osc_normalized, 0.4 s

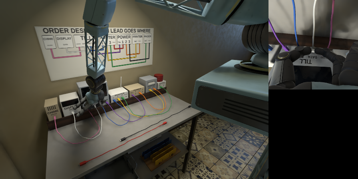R 830 223 901, 47 -7 -88, 15 99 0, 8, tips 0 -17 159, 30 125 157, 0 14 161, -30 127 155. Base. Camera 67 530 1366, 68 -62 -40, -68 -73 -2

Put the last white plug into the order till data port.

[0.096, -0.019, 0.010, 0.000, 0.000, 0.000, 1.00, 0.000, 0.000, 0.000, 0.000, 0.000, 0.000, 0.000, 0.000, 0.000, 0.000, 0.000, 0.000, 0.000, 0.000, 0.000]
